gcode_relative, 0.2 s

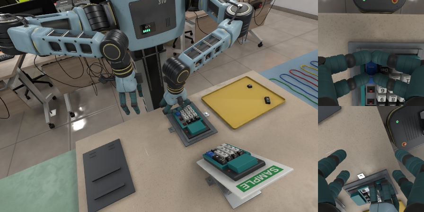R 368 -216 135, 0 0 -100, -90 43 0, 70, tips 19 -43 131, 19 43 131, -19 43 131, -19 -43 131. L 386 -65 31, -18 0 -98, 0 100 0, 0, tips 19 7 109, 19 -7 109, -19 -9 110, -19 10 110. Base. Camera 817 -248 543, -67 18 -72, 39 91 -13

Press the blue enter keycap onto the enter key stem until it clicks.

T1 G91 G1 X-0.6 Y0.2 Z0.3
T2 G91 G1 X-0.2 Y-0.1 Z-7.1
